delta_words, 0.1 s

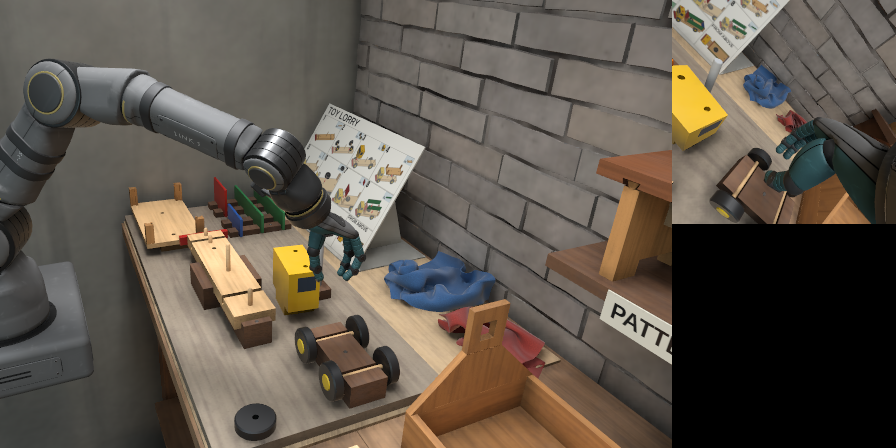R 17 411 738, -3 100 -1, 89 4 45, 27, tips 13 21 104, 18 59 105, 3 62 105. Camera 576, 2 41 91, 100 -6 0

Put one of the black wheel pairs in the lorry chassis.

R right 43 down 48 away 13 tipaway 0 open 6t500495500i500503500m500500500
